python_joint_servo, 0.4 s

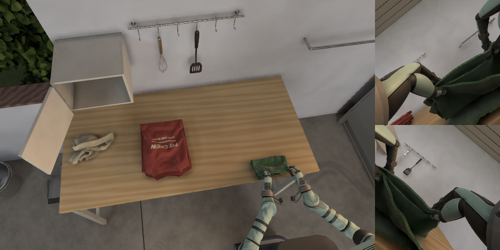R joints 16 18 -38 97 -60 -38 105, 535 -74 887, 80 22 -56, 57 0 82, 0, tips 11 32 105, 18 41 105, 4 43 105. L joints 14 14 -35 96 100 35 -97, 535 67 887, 81 -20 -56, -57 0 -82, 3, tips 13 -28 106, 18 -43 106, 3 -44 106. Torso joints 281. Base. Camera 154 579 2335, 46 -7 -89, -14 -99 0
right.servo_j([0.276, 0.314, -0.659, 1.687, -1.043, -0.660, 1.835])
right.gripper.move(0.000)
right.move_thumb(0.011, 0.032, 0.105)
right.move_index(0.018, 0.041, 0.105)
right.move_middle(0.004, 0.043, 0.105)
left.servo_j([0.245, 0.236, -0.608, 1.674, 1.742, 0.619, -1.701])
left.gripper.move(0.003)
left.move_thumb(0.013, -0.028, 0.106)
left.move_index(0.018, -0.043, 0.106)
left.move_middle(0.003, -0.044, 0.106)
torso.move(0.281)
base.move(0.000, 0.000, 0.000)

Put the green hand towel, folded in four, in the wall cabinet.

right.servo_j([0.341, 0.314, -0.646, 1.648, -0.876, -0.656, 1.722])
right.move_thumb(0.018, 0.071, 0.082)
right.move_index(0.014, 0.017, 0.090)
right.move_middle(0.004, 0.030, 0.097)
left.servo_j([0.312, 0.243, -0.599, 1.640, 1.919, 0.635, -1.820])
left.gripper.move(0.000)
left.move_thumb(0.018, -0.069, 0.082)
left.move_index(0.015, -0.017, 0.091)
left.move_middle(0.005, -0.029, 0.097)
